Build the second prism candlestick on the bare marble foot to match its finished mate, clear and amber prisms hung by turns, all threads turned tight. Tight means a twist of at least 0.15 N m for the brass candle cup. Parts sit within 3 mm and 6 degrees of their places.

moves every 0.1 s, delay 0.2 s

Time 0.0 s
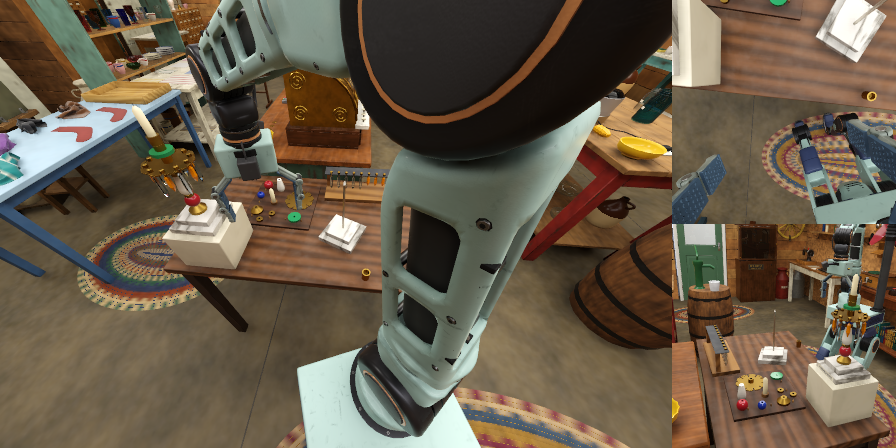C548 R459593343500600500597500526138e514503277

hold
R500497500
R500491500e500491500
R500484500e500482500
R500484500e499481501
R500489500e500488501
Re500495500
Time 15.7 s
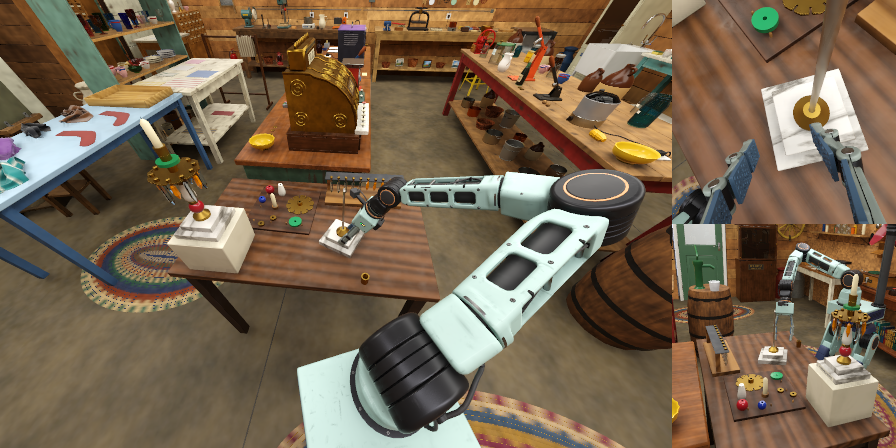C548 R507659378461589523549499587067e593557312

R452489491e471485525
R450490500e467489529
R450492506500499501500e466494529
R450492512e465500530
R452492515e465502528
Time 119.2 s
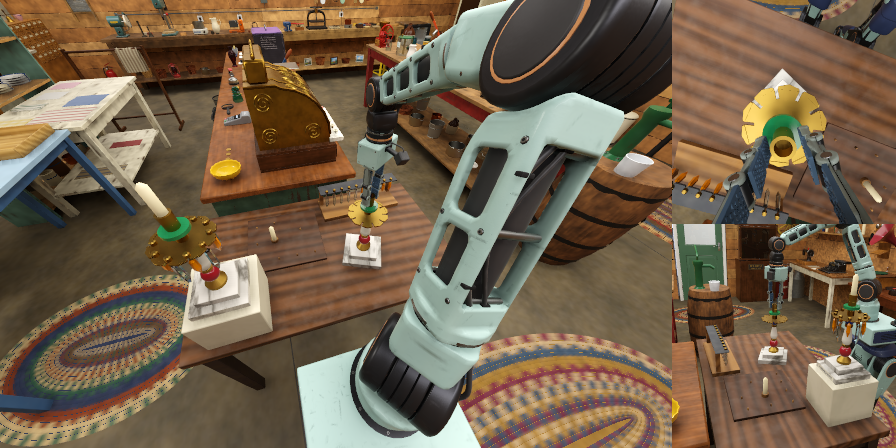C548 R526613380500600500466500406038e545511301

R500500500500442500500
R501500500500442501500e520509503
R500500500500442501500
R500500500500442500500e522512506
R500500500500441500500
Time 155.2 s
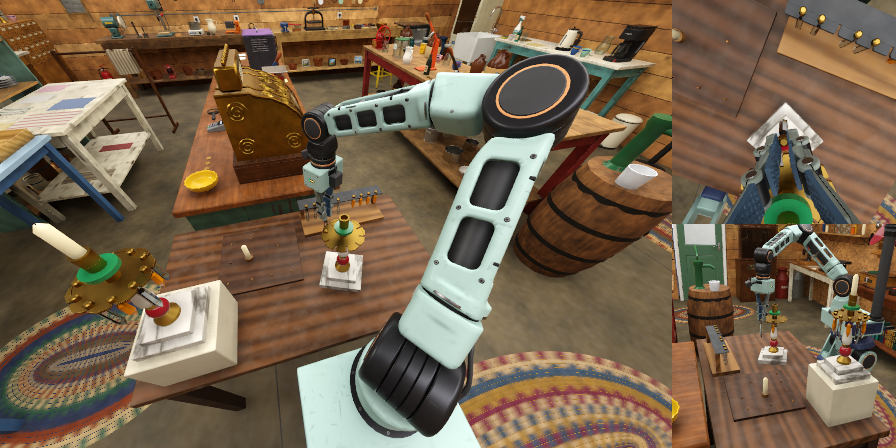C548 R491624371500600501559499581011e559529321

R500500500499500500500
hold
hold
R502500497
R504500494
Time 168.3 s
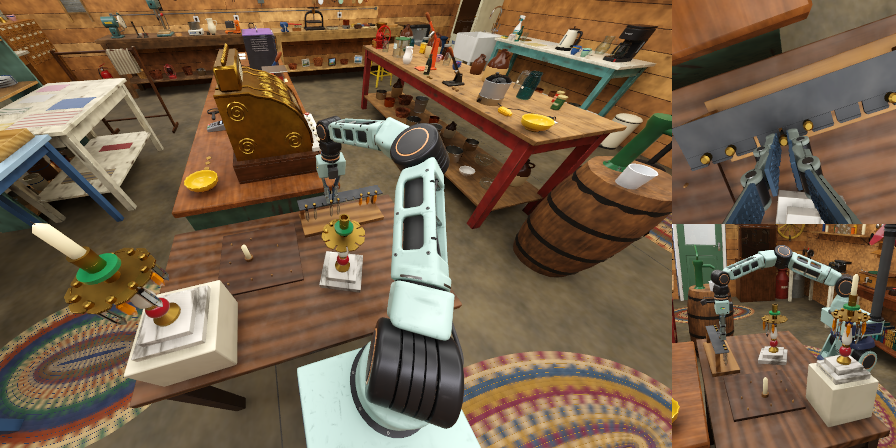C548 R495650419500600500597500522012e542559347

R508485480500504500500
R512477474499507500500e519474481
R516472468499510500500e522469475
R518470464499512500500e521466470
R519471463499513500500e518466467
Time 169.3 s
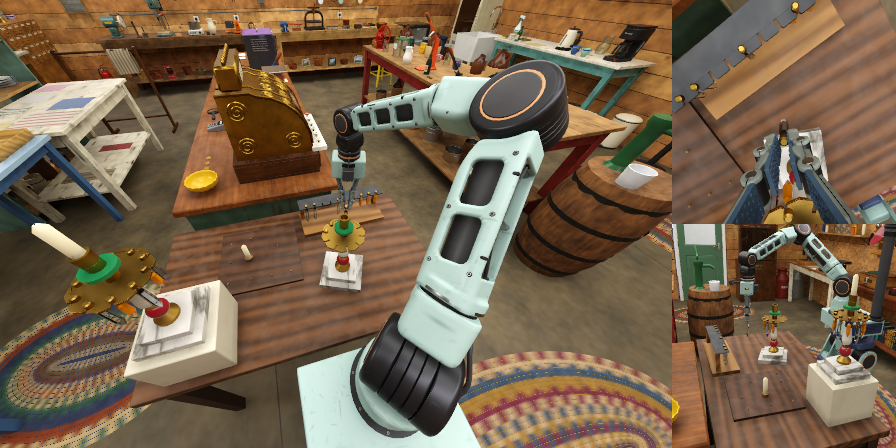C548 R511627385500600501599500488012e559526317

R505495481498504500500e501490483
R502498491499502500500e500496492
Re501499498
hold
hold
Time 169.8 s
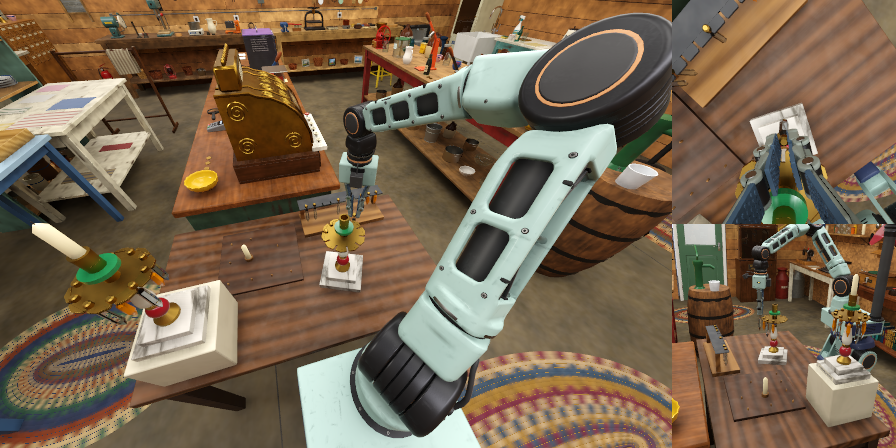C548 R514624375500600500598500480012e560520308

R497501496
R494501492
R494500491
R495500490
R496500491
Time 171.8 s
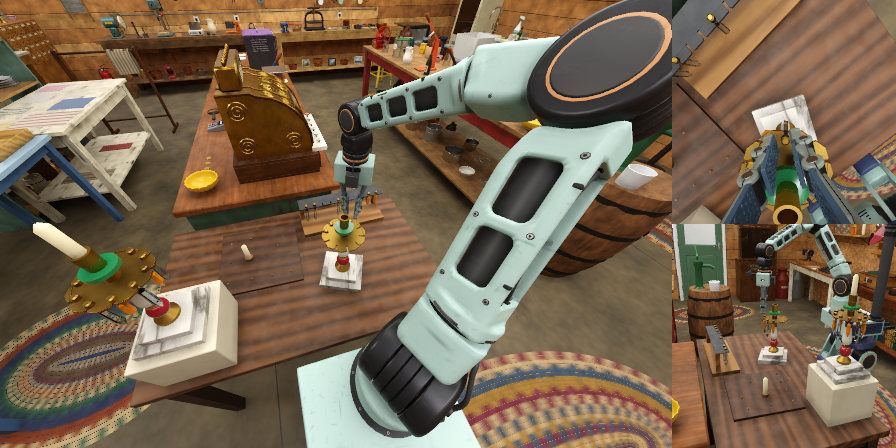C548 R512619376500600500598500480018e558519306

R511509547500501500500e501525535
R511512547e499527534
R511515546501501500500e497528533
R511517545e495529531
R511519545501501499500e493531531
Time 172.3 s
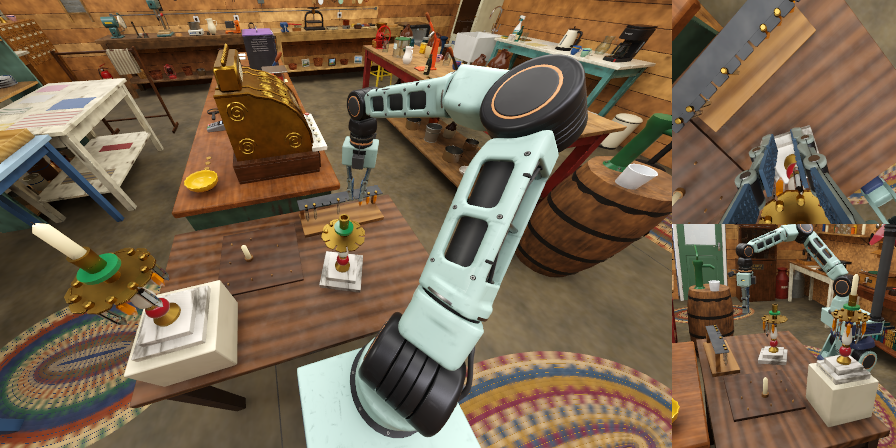C548 R518625401499600499598500478021e559533324

R510521545501502499500e490533530
R510523544e488534528
R510524541e486536526
R509526537502501500500
R507527532
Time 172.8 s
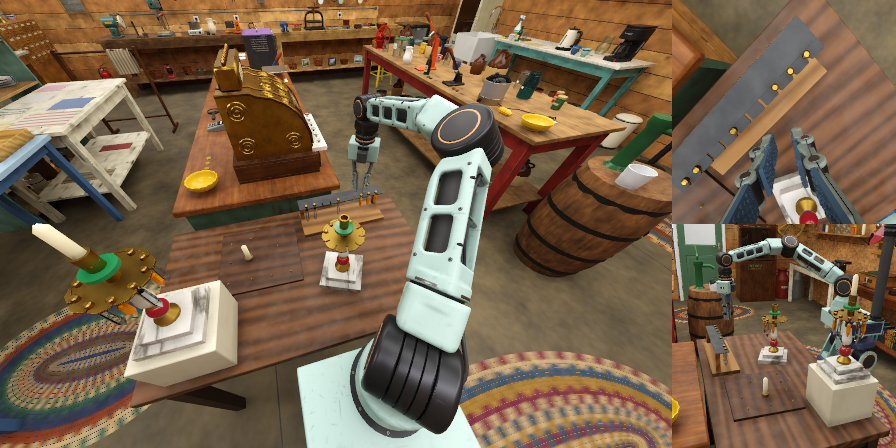C548 R524637424500600499597500476021e552552342

R505522521
R502517511
R501509504
hold
hold
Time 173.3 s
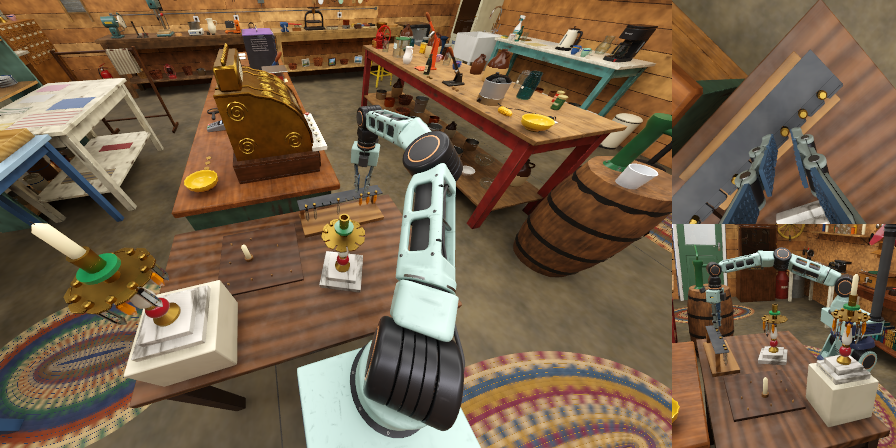C548 R526647432500600500597500476021e547564348

hold
R501505502500501500500
R502510502
R501512501
R501509500
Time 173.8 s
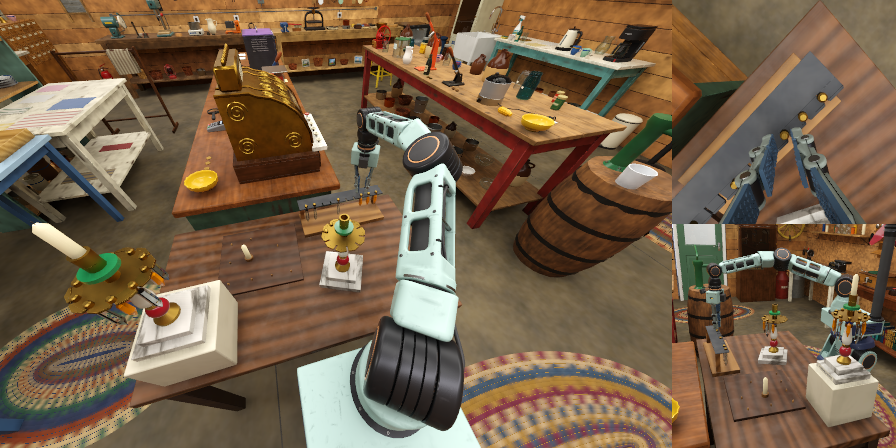C548 R526649433500600500597500475021e547565348

R500506500
hold
hold
R500500500500500500486
hold
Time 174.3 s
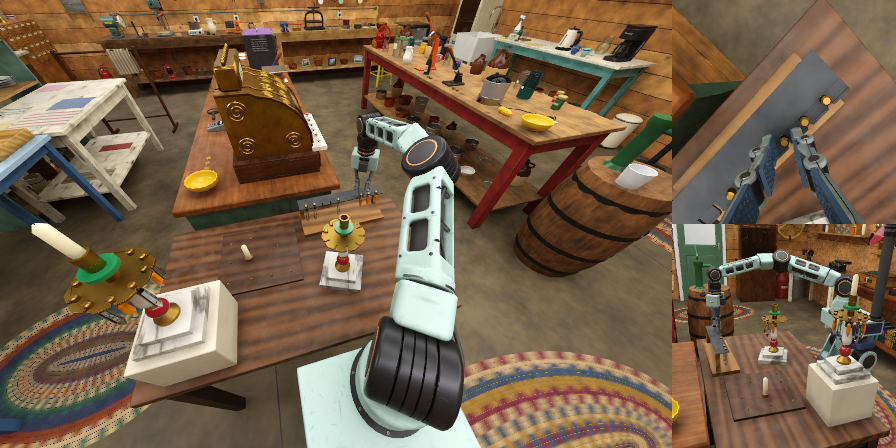C548 R526651433500600500597500475021e547566349

hold
hold
hold
hold
hold
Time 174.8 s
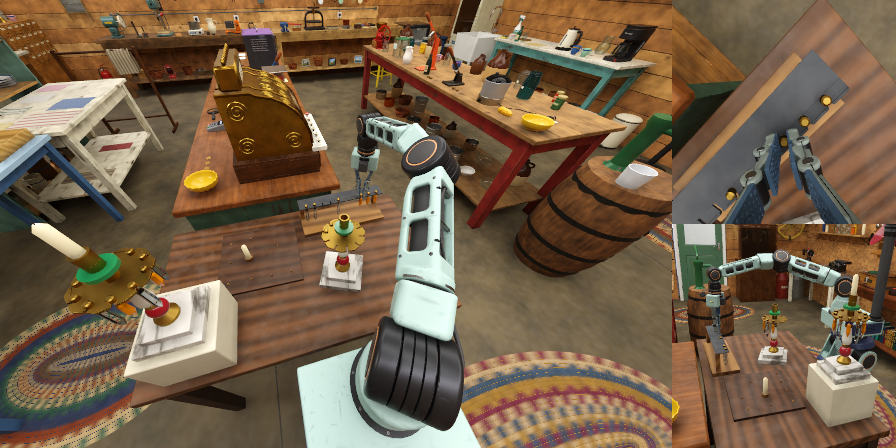C548 R526652433500600500597500475012e547566349

R500498499
R501496498
R502496495
R503498491
R504499487
R504498485e515489491
R503493482499502500500e514485489
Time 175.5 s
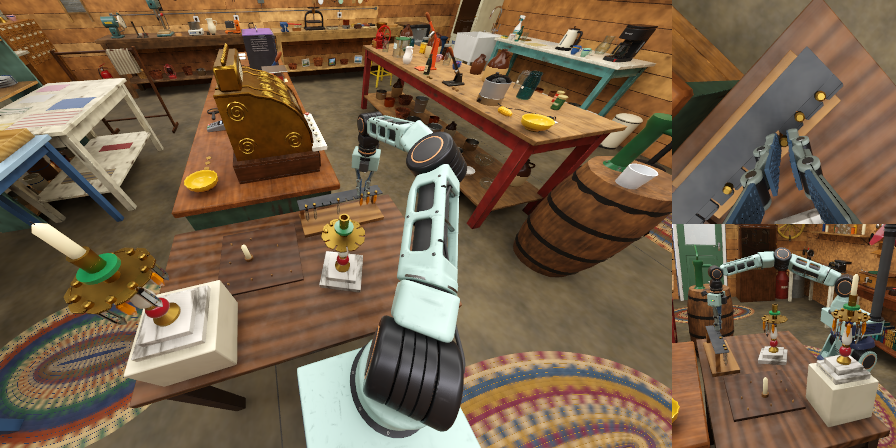C548 R527650430500600500597500475012e551562346

R503486477499504500500e514478485
R501479469500507500500e516468478
R498476460500509500500e515462472
R496475455499510500500e511461469
R494476454498510500500e507462467
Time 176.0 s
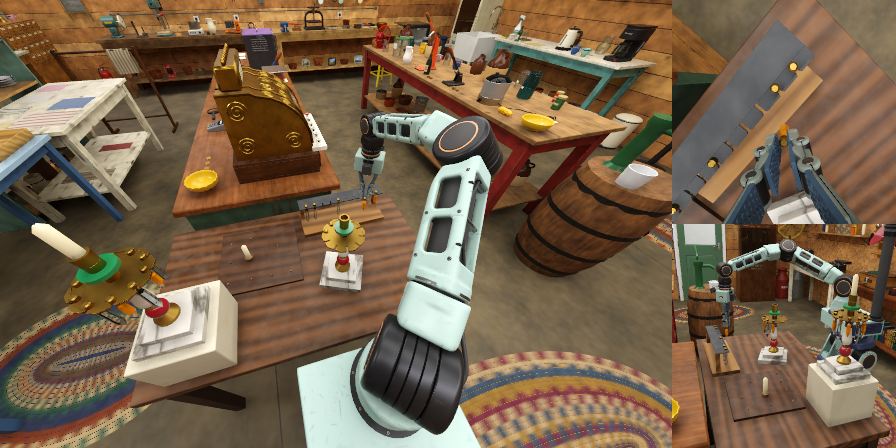C548 R528642414501600501594500465012e560547335

R494477454498511501500e504464466
R493478453499512501500e501465464
R493480452499511500500e498466463
R493481453499510500500e494468463
R494484455498510501500e491471462
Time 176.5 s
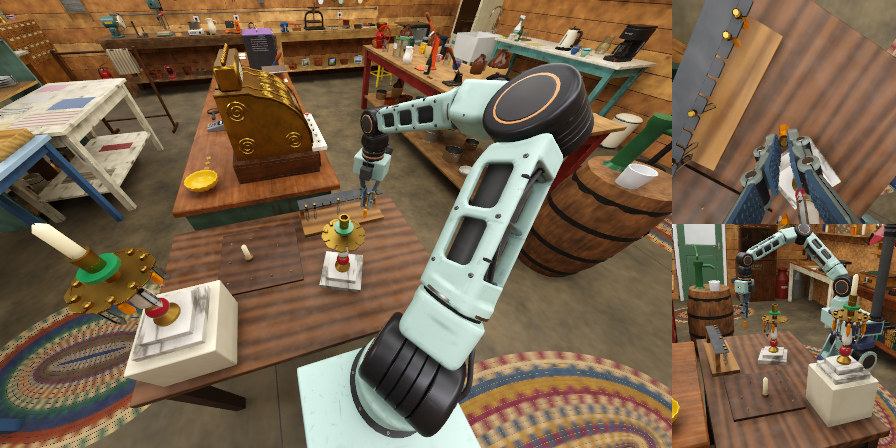C548 R525631390501600501585500448012e561526315

R495487457498508501500e489475464
R496491467499505500500e491482472
R498496480499503500500
R498499491499502501500
hold
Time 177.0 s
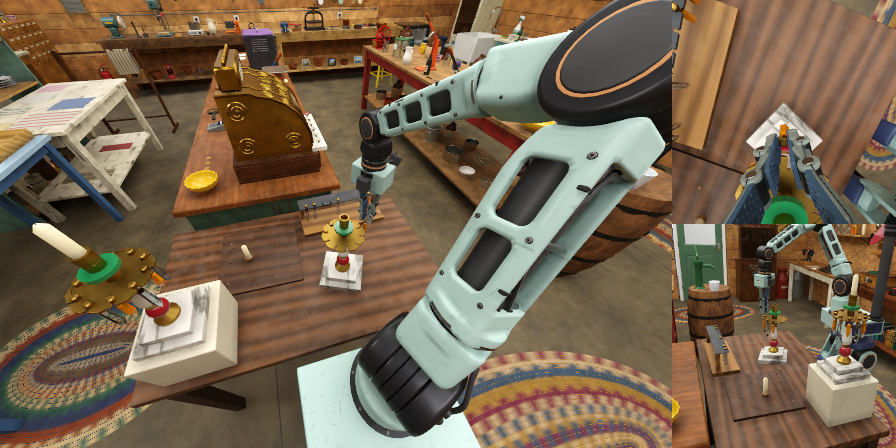C548 R523624369501600501577500436012e556513298

hold
hold
R497500498
R493501496
R490501495
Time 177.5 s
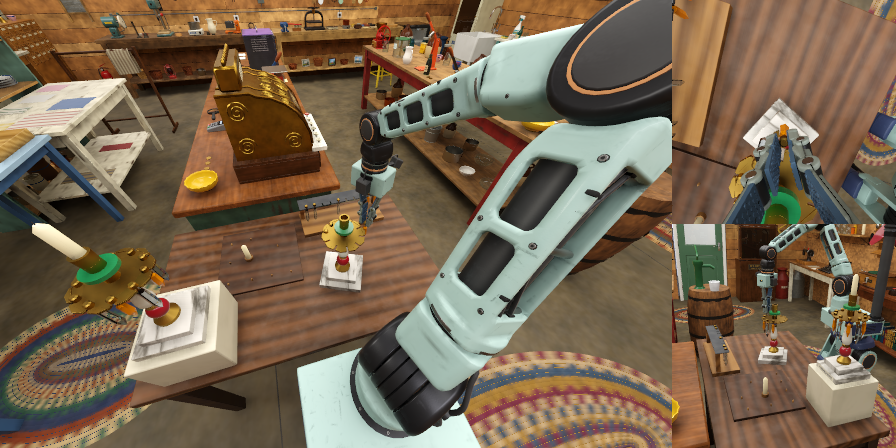C548 R522624367500600500576500435012e556513297

R490500496
R492500496
R493500496
R495501497
R497503499
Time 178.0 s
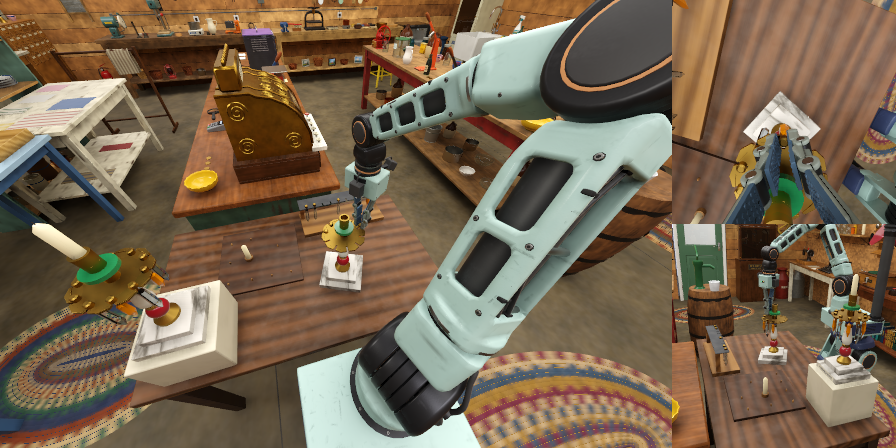C548 R518625364500600500576500435012e553512296

hold
R500502500500500500510
R500501500500500500506
hold
hold
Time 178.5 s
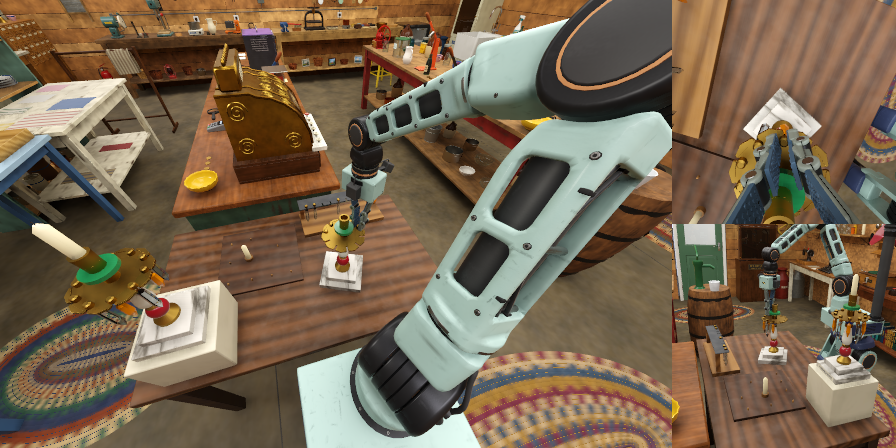C548 R516626364500600500576500435012e553512297

hold
hold
R501499500
R500492500500499500500
R498485501500497500500
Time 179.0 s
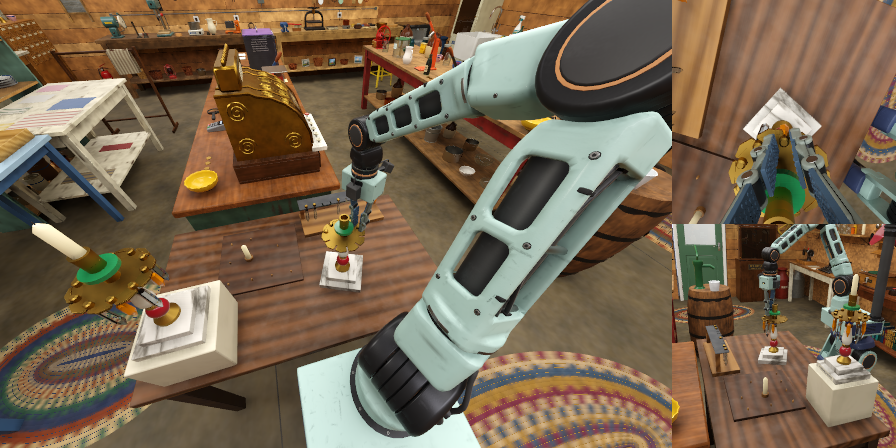C548 R517626364500600500576500435018e553512297

R493484509500492500500e503503504
R488488518500487500500e507510517
R484495523500484500500e506514526
R483501523500482499500e504516530
R483504522500482500500
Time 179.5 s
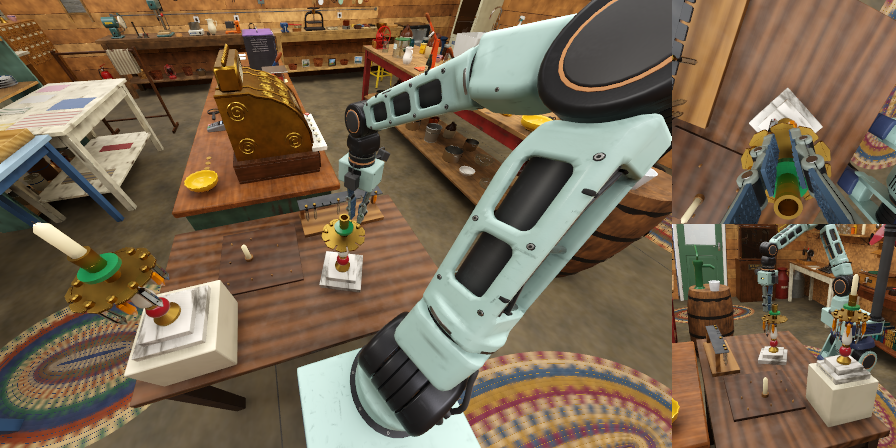C548 R513619369500600500585500448018e554515302

R483505522500482500500
R485506521500482500500
R485506520501482500503
R486507520501482500500
R486507519501482500500
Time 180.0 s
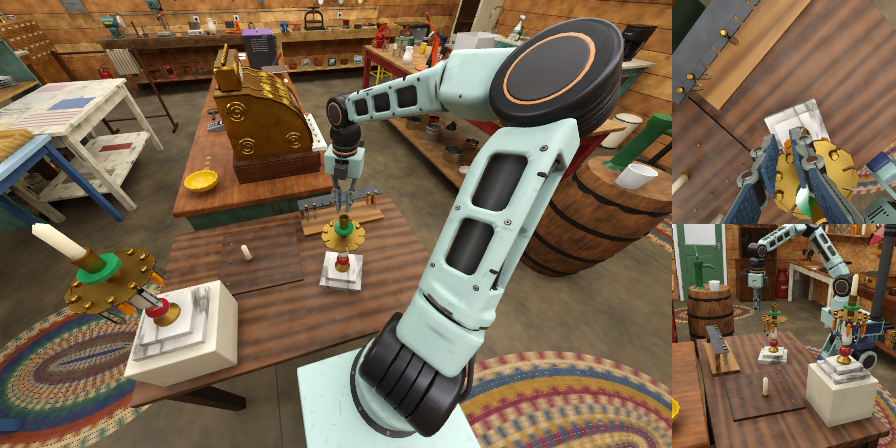C548 R504621381500600499598499480018e554524318

R486508519500481501500e498519522
R487508518500482500500e498520521
R487508518501482500500
R486508517501482500500
R486509517501482500500
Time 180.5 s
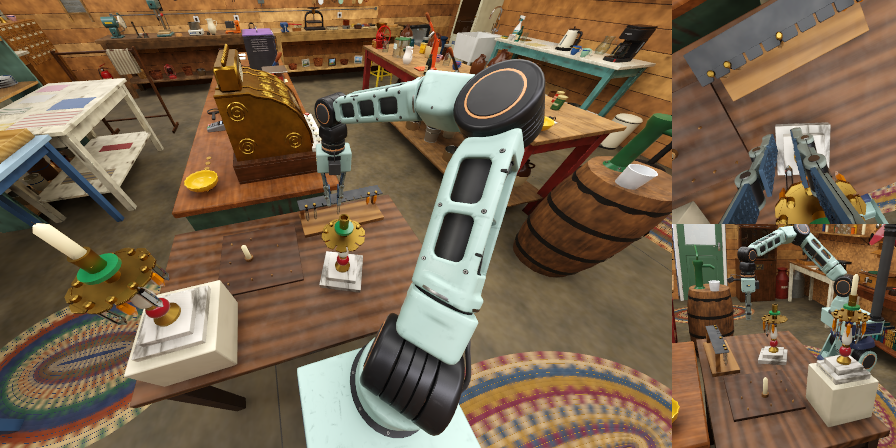C548 R496626392501600499599499515021e551535330

R487510518500482500500
R487510518500482501500
R487511518501482501500
R487512518501482500500e489521516
R486512519501482500500e487523517
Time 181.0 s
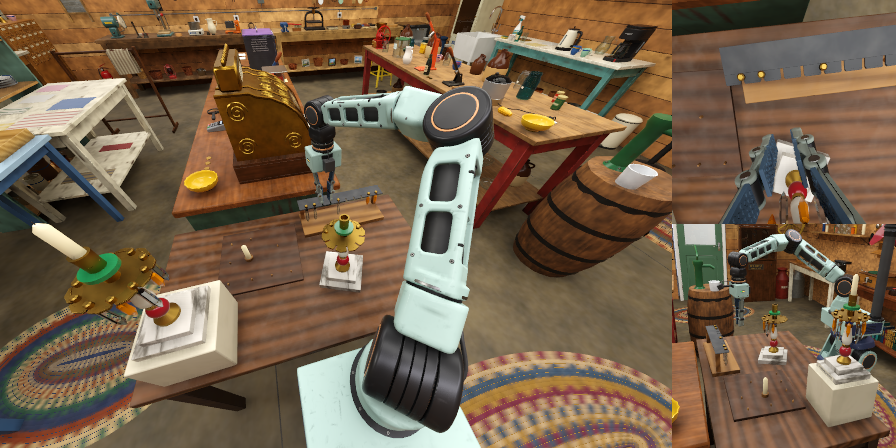C548 R489631402500600499588500548021e546545339

R486514519500482500500
R486515519501482500500
R486518519501482500500
R487520518501483500500
R490520513501486500500
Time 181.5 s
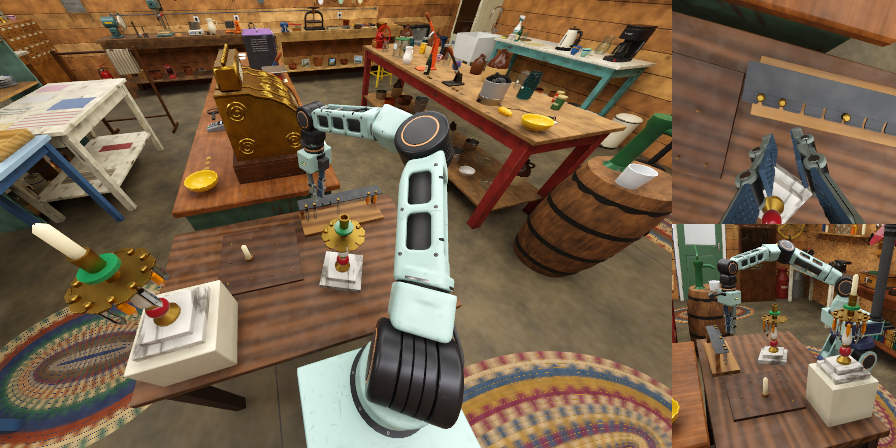C548 R481638412500600499565500576021e536557348

R494516508501490500500
R498508504501495500500
hold
R500500500
hold
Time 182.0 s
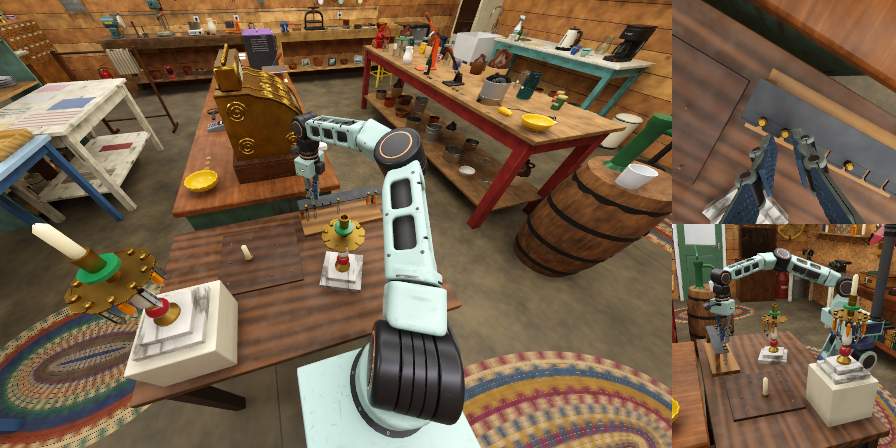C548 R477646418501600500549500587021e532563351

R500501500
R501506500500500501500
R501511500
R501512501
R500510501
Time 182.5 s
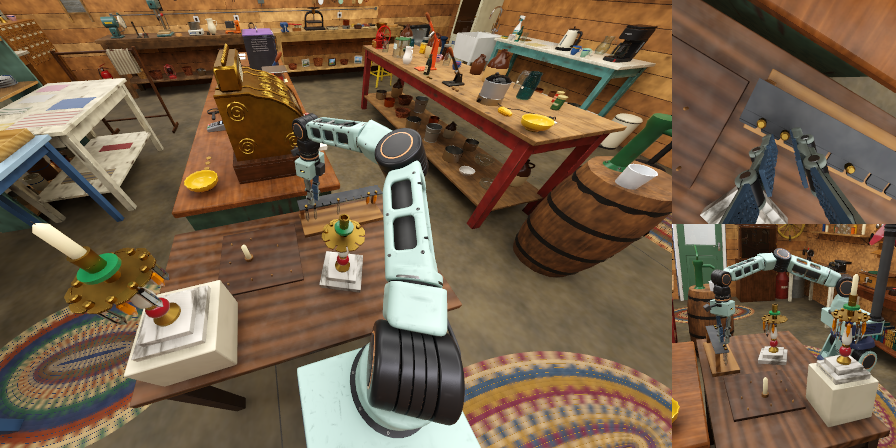C548 R478650418500600500549500587021e533564351

R500506500
hold
hold
R500500500500500500486
hold
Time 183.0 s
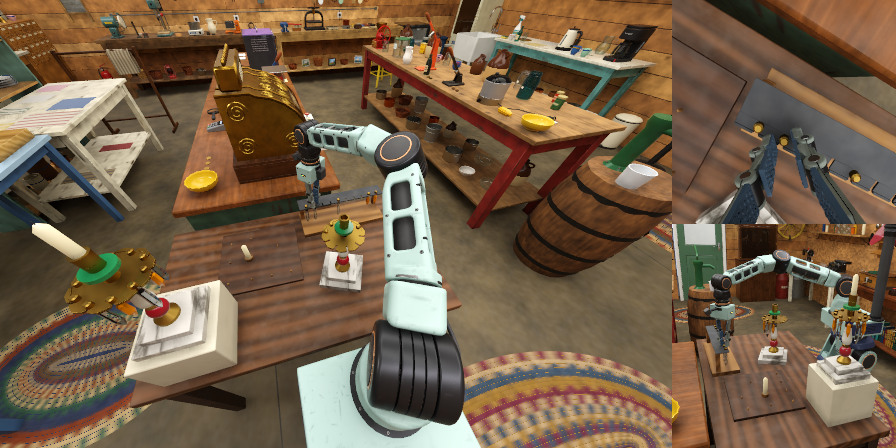C548 R478652418500600500549500587021e533566351

hold
hold
hold
R500498500e503502500
R500496499
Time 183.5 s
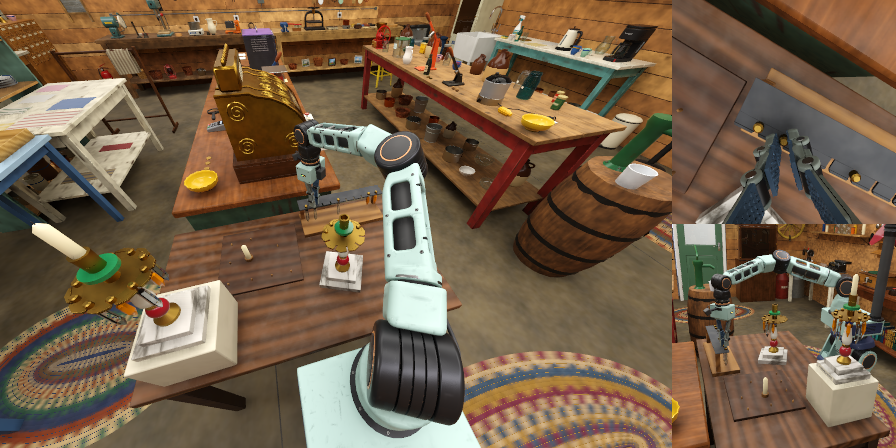C548 R478652418500600500549500587012e533566351

R502497494
R503498489
R504499487
R505498486
R504492481500497500500
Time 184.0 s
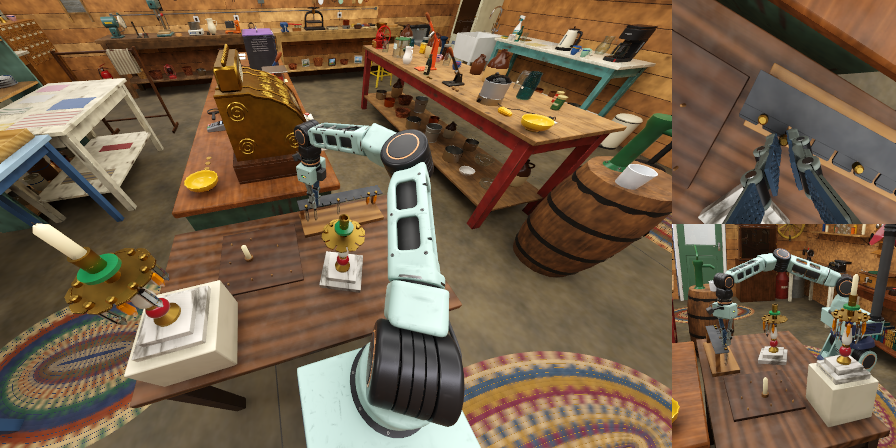C548 R479651413500600500549500587012e537563350

R503485474500494500500
R502479464499491500500e521478485
R503477456499488500500e523477483
R502476451499486500500e522474480
R501477450499485500500e519475479
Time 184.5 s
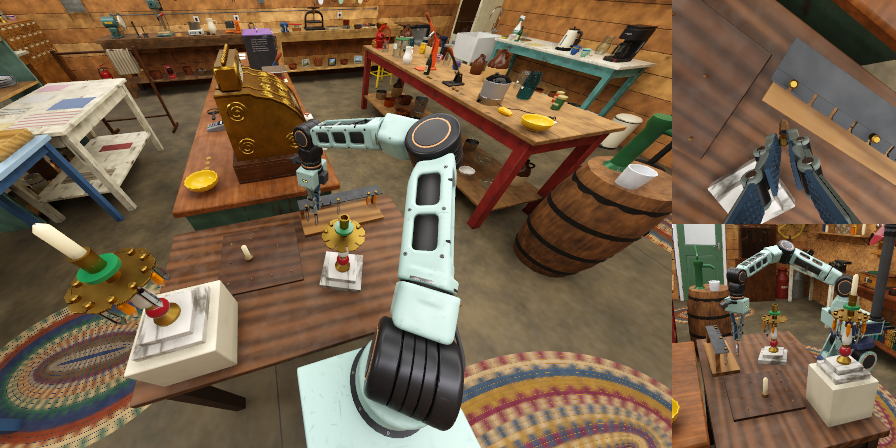C548 R481642397500600501537499593012e547551343

R501479451498484500500e517478479
R503480450498484500500e517480479
R504480450499485499500e517481478
R505481450499485499500e517483477
R509483452498486500500e519486476
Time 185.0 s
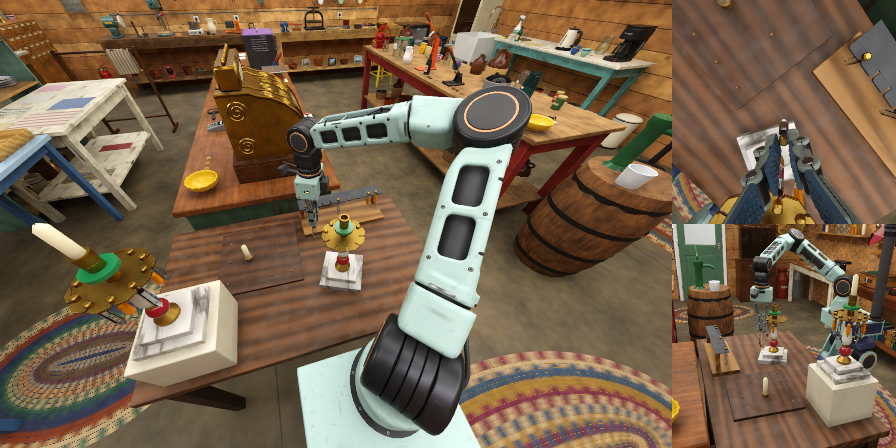C548 R482630366500600502506498600012e558538330

R512486456498488500500e520489477
R513491468499492500500e518494482
R511496481499495500500
R507498492
hold
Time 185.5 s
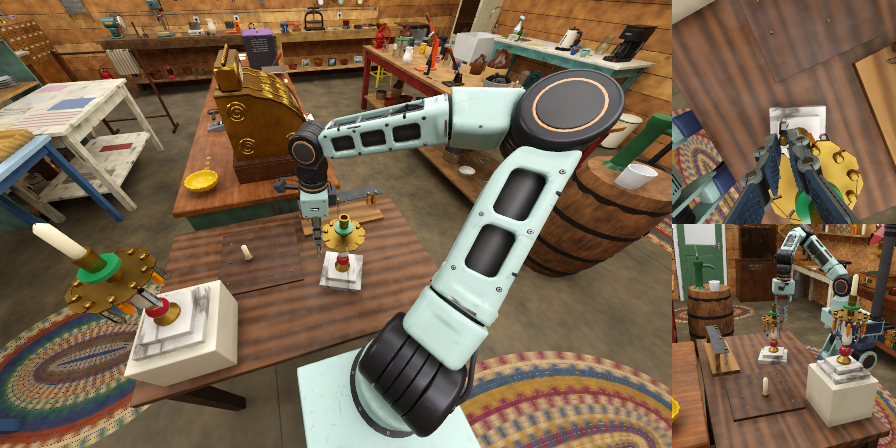C548 R488625349499600501490499599012e567533318

R500500500
hold
hold
R503500502
R505501504
R508501505
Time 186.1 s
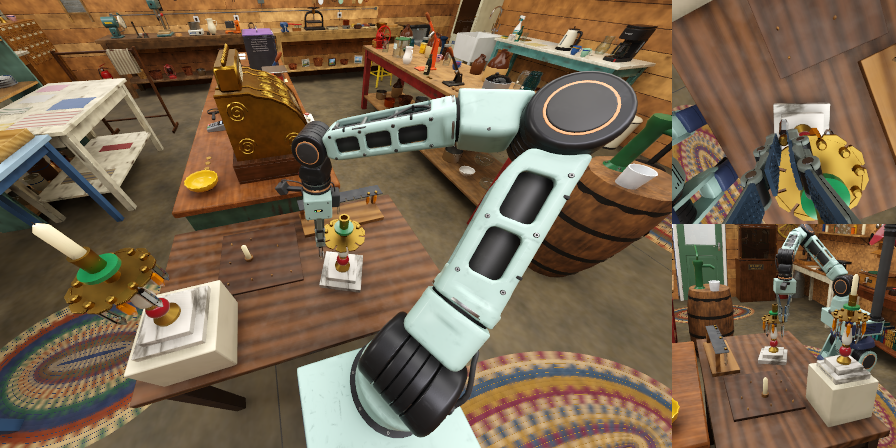C548 R488624349499600500489500599012e568533318

R509500505
R508500504
R507501504
R505502503
R503502501
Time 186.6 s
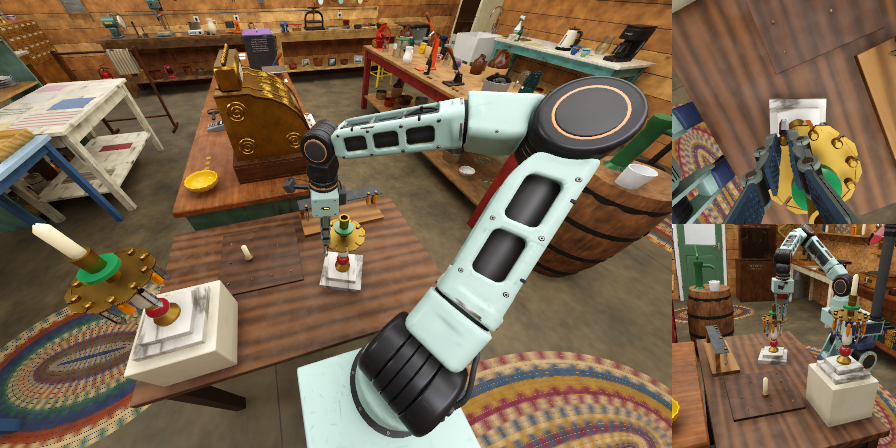C548 R493625351499600500489500599012e571534316

R501502500
R500502500500500500510
R499501500500500500506
hold
R500500500
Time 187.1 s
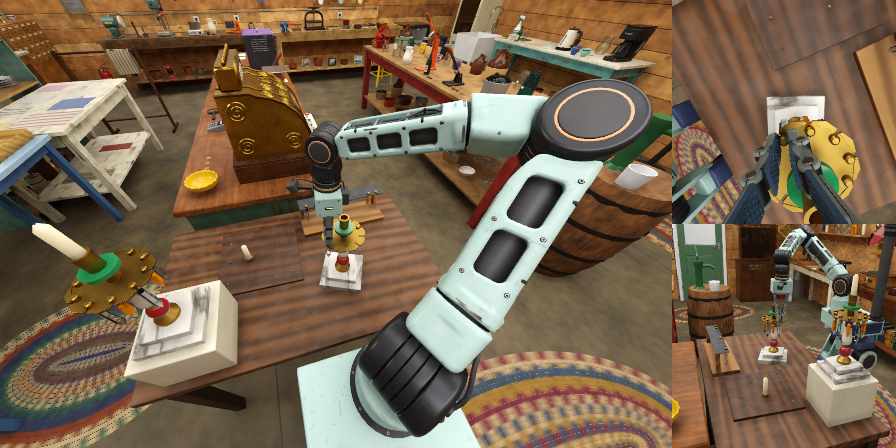C548 R494626352499600500489500599019e572534316

R500499500
R500492500
R500483502500502500500
R499476510500506500500
R497473521500509499500e491495502
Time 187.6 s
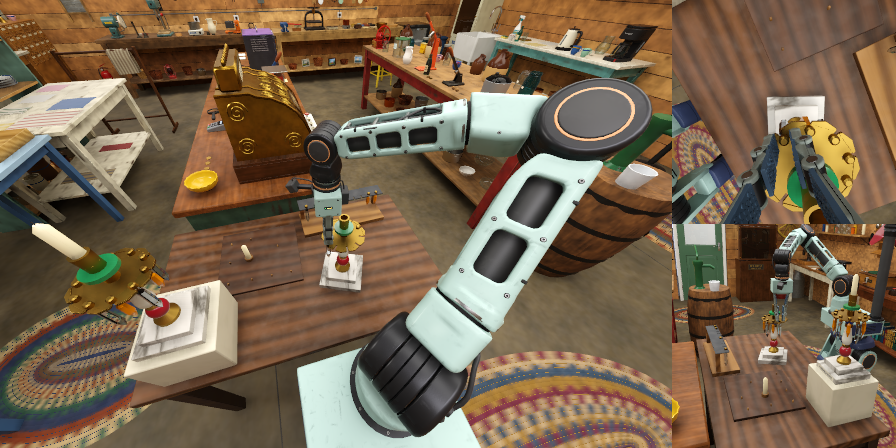C548 R493622352499600500491499600018e571533315

R497479535499513500500
R498488546499516500500
R502497552500517500500
R505503551501517499503e485510521
R508508549501518499500e488513521
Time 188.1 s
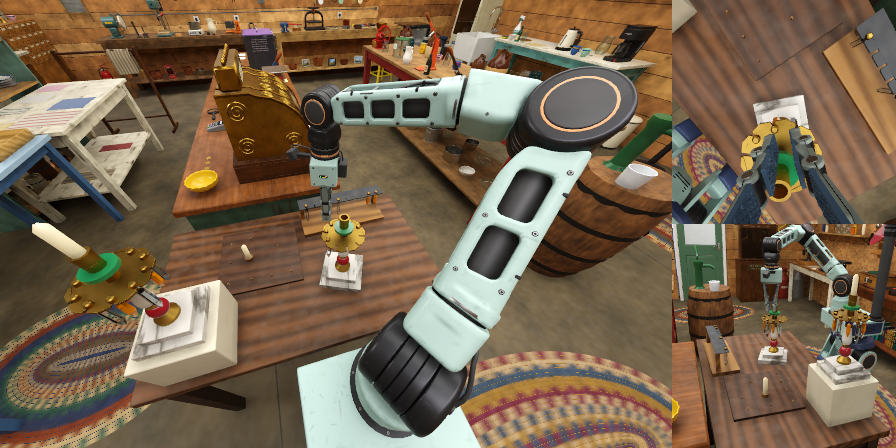C548 R493613372500600499516501599018e564532321

R511511547501518500500e489513519
R514513545501518500500e491514517
R516514543501518500500e492516517
R518515541502518500500e493516516
R521516540502518499500e494517515
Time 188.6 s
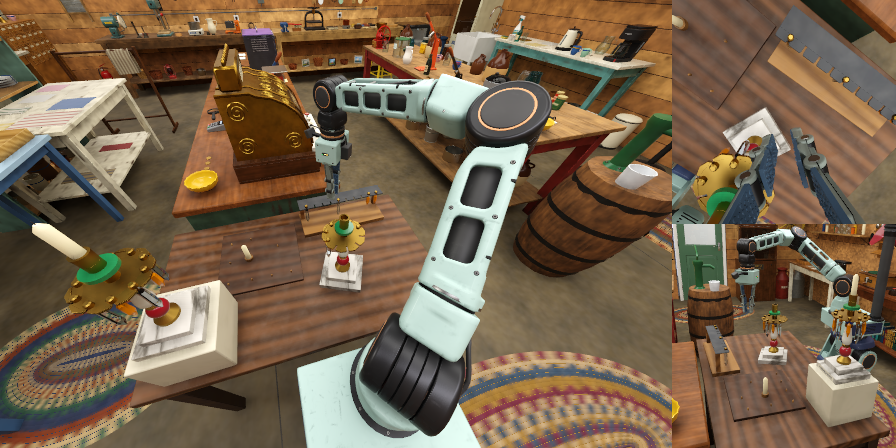C548 R499618395500600499545501589021e557541332

R524518538501518499500
R526520537501518500500
R528521536501518500500
R530521535501518499500
R533524534501518499500
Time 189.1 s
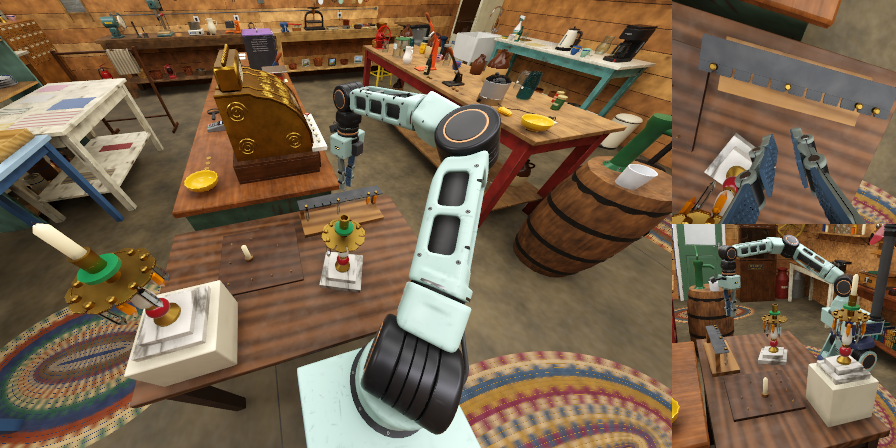C548 R513628418500600499575501566021e553552341

R535526531501517500500
R535528526501516500500e498529511
R532529521501514499500e499529509
R521525514501510499500
R510518507501506499500
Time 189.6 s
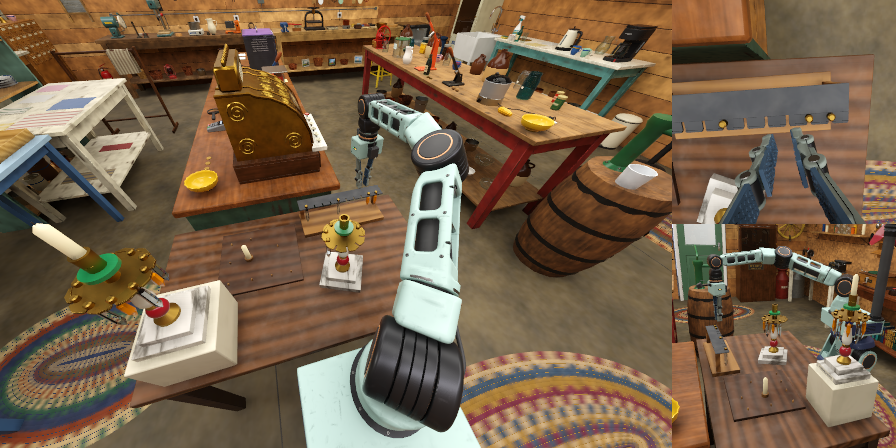C548 R531642433499600499592501540021e549567348

R504510502
R502503501
hold
hold
R501505500501500500500
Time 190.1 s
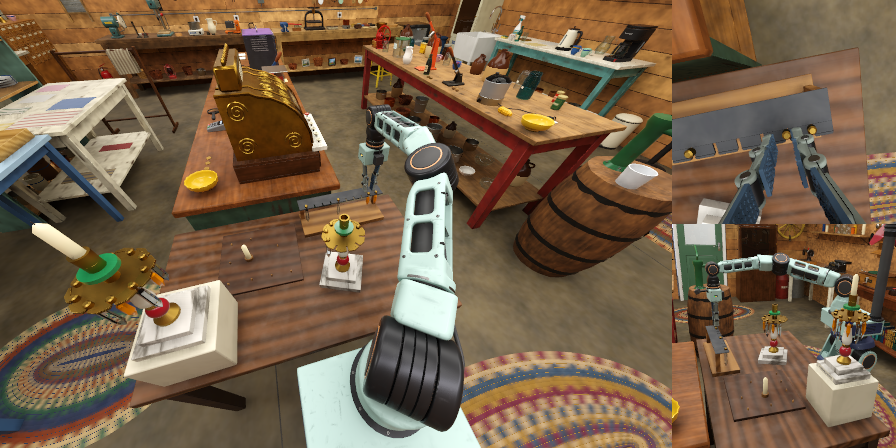C548 R534646435500600499594500535021e549571349

R503510500
R503512499
R500510500
R499506500
hold
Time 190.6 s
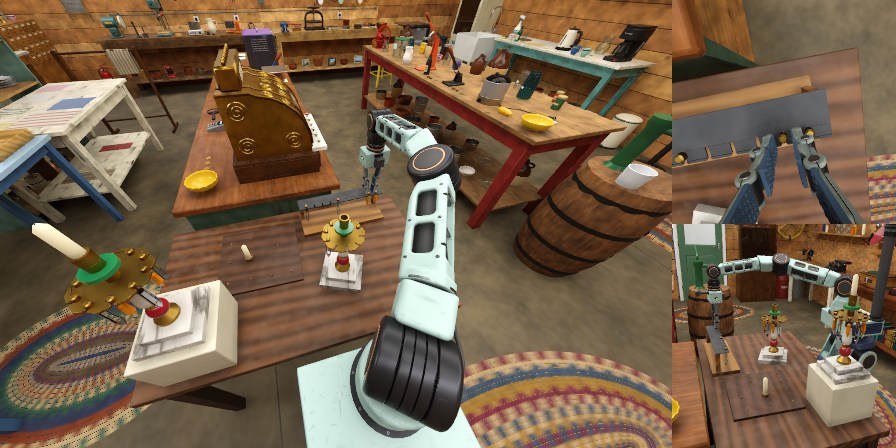C548 R535650435500600500594500535021e551572349

hold
R500500500500500500486
hold
hold
hold
